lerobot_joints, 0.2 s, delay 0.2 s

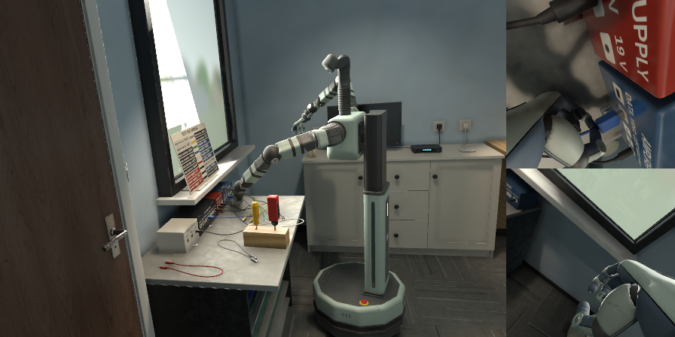R joints 165 30 -27 107 -16 -25 -36, 479 -382 300, -3 17 -98, 99 17 0, 9, tips 14 24 91, 15 55 92, 5 36 62, -8 34 55. L joints 80 38 44 58 -14 -24 97, 655 230 46, 69 -73 -4, 7 1 100, 0, tips 14 -31 90, 16 -45 92, 6 -38 53, -8 -36 47. Torso joints 734. Base. Camera -473 1966 739, 48 -84 -25, -88 -47 -8
{"right_j1.pos": 165.5, "right_j2.pos": 30.1, "right_j3.pos": -27.0, "right_j4.pos": 106.9, "right_j5.pos": -16.0, "right_j6.pos": -24.8, "right_j7.pos": -36.0, "right_grip.pos": 11, "right_thumb_x.pos": 14.4, "right_thumb_y.pos": 24.4, "right_thumb_z.pos": 90.6, "right_index_x.pos": 14.6, "right_index_y.pos": 55.2, "right_index_z.pos": 92.1, "right_middle_x.pos": 5.3, "right_middle_y.pos": 36.3, "right_middle_z.pos": 62.1, "right_ring_x.pos": -8.3, "right_ring_y.pos": 33.6, "right_ring_z.pos": 55.3, "left_j1.pos": 80.3, "left_j2.pos": 37.7, "left_j3.pos": 44.4, "left_j4.pos": 57.7, "left_j5.pos": -14.0, "left_j6.pos": -24.4, "left_j7.pos": 97.1, "left_grip.pos": 0, "left_thumb_x.pos": 14.4, "left_thumb_y.pos": -30.5, "left_thumb_z.pos": 90.2, "left_index_x.pos": 15.8, "left_index_y.pos": -44.6, "left_index_z.pos": 91.6, "left_middle_x.pos": 5.5, "left_middle_y.pos": -37.6, "left_middle_z.pos": 52.8, "left_ring_x.pos": -8.2, "left_ring_y.pos": -35.9, "left_ring_z.pos": 46.7, "t1.pos": 734.5, "forward.pos": 0.0, "left.pos": 0.0, "turn_left.pos": 0.0}

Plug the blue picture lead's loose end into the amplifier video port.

{"right_j1.pos": 165.3, "right_j2.pos": 30.1, "right_j3.pos": -26.9, "right_j4.pos": 106.7, "right_j5.pos": -16.0, "right_j6.pos": -24.8, "right_j7.pos": -35.9, "right_grip.pos": 11, "right_thumb_x.pos": 14.4, "right_thumb_y.pos": 24.0, "right_thumb_z.pos": 90.5, "right_index_x.pos": 14.6, "right_index_y.pos": 55.4, "right_index_z.pos": 91.7, "right_middle_x.pos": 5.2, "right_middle_y.pos": 36.3, "right_middle_z.pos": 62.5, "right_ring_x.pos": -9.0, "right_ring_y.pos": 33.6, "right_ring_z.pos": 55.4, "left_j1.pos": 79.8, "left_j2.pos": 37.1, "left_j3.pos": 44.8, "left_j4.pos": 55.9, "left_j5.pos": -14.0, "left_j6.pos": -25.3, "left_j7.pos": 97.5, "left_grip.pos": 0, "left_thumb_x.pos": 15.4, "left_thumb_y.pos": -36.8, "left_thumb_z.pos": 87.2, "left_index_x.pos": 17.1, "left_index_y.pos": -38.5, "left_index_z.pos": 88.0, "left_middle_x.pos": 5.5, "left_middle_y.pos": -37.7, "left_middle_z.pos": 52.7, "left_ring_x.pos": -8.1, "left_ring_y.pos": -35.1, "left_ring_z.pos": 47.2, "t1.pos": 734.5, "forward.pos": -0.1, "left.pos": 0.2, "turn_left.pos": 0.0}
